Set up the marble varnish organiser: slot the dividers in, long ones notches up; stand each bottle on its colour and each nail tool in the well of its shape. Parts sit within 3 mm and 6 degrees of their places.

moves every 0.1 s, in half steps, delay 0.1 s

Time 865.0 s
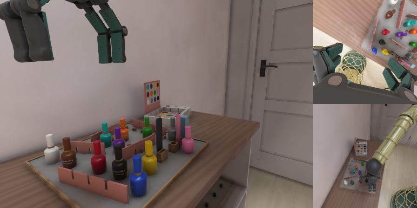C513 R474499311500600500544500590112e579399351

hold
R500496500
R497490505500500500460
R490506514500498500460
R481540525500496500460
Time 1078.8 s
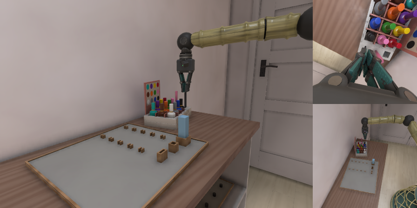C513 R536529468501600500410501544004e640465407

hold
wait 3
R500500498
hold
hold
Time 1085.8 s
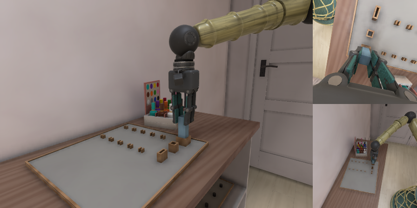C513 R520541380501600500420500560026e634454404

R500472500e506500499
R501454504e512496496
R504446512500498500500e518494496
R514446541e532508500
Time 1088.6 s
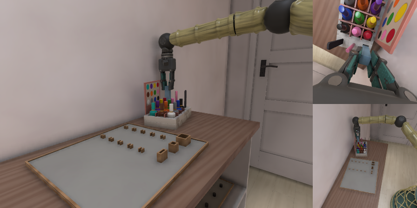C513 R514530479501600500410501544026e609461408

hold
hold
hold
hold
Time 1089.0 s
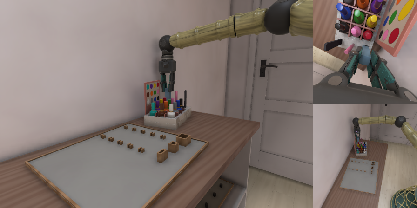C513 R514530479501600500410501544026e610460407

R500500498
hold
hold
hold
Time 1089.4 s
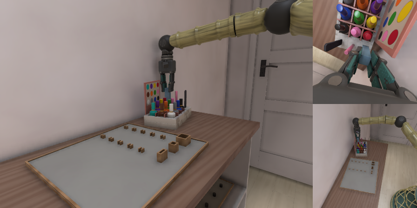C513 R513530479501600500410501544026e609461408

hold
hold
hold
hold
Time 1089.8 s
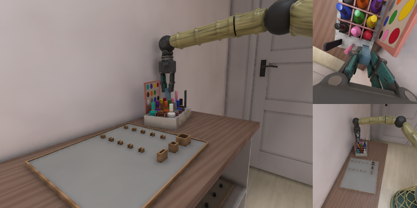C513 R514530479501600500410501544026e610461408

hold
R499496496
hold
R500496498
hold
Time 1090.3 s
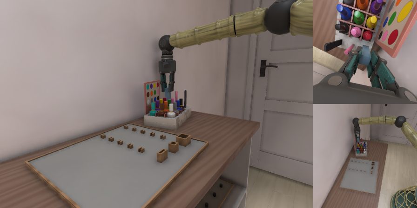C513 R514530479501600500410501544026e610461408

hold
hold
R500502498
R498506500
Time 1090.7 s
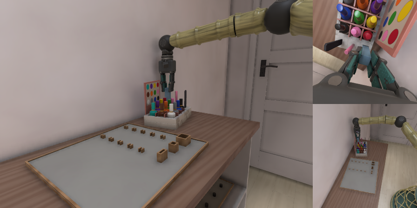C513 R514530479501600500410501544026e609461408

R498508500
R500508500
R502510498
R502512498
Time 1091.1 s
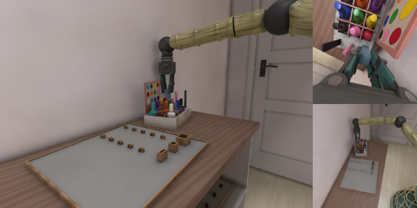C513 R513532479501600500410501544026e609461408

R500516498
R500518498
R500518498
R500514498
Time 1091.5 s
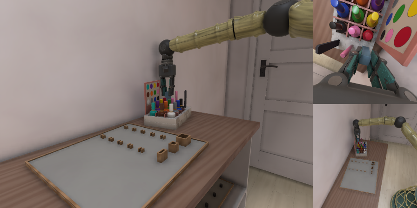C513 R514536479501600500410501544026e609463408

R500506498
R500500498
hold
hold
R500498498500500500514
